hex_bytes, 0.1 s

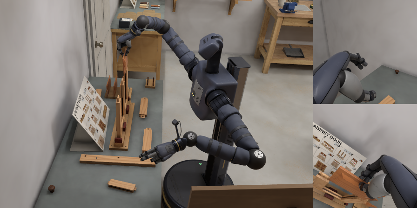R -152 802 1682, 0 100 0, -100 0 2, 1, tips 15 37 123, 23 53 125, 6 53 125, -10 43 56, -22 42 51. L 2 1028 1068, -77 63 9, 46 45 77, 65, tips 15 -7 124, 23 -86 125, 6 -86 125, -10 -40 66, -21 -39 59. Base. Camera 1268, 3 56 82, 100 -5 0

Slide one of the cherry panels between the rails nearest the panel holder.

806805814800800800FFF800800800800800800800800800800800800800800800800800800800800800536800800800800800800800800800800800800800800800800800800
